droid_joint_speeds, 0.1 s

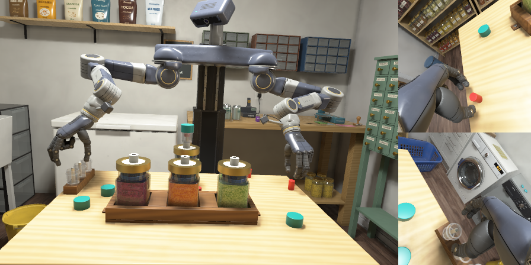R joints 78 93 -106 101 52 -73 94, 456 -468 924, 0 0 -100, 50 -86 0, 64, tips 15 7 124, 23 86 125, 7 87 125, -10 40 66, -21 39 60. L joints 79 76 -112 128 30 -69 77, 396 258 885, -1 -1 -100, -97 -24 1, 40, tips 15 -19 124, 23 -74 126, 6 -75 125, -10 -40 66, -21 -39 59. Torso joints 572. Base. Camera 1277 -132 1187, -98 6 -19, 5 100 5

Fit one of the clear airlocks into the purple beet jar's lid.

[-0.01, -0.09, -0.07, -0.03, -0.10, 0.04, 0.03, 0.35, 0.000, 0.014, 0.000, 0.000, -0.010, 0.000, 0.000, -0.014, 0.000, 0.000, 0.000, 0.000, 0.000, 0.000, 0.000, 0.00, 0.00, 0.00, 0.00, 0.00, 0.00, 0.00, 0.58, 0.000, 0.000, 0.000, 0.000, 0.000, 0.000, 0.000, 0.000, 0.000, 0.000, 0.000, 0.000, 0.000, 0.000, 0.000, -0.001, 0.000, 0.000, 0.00]
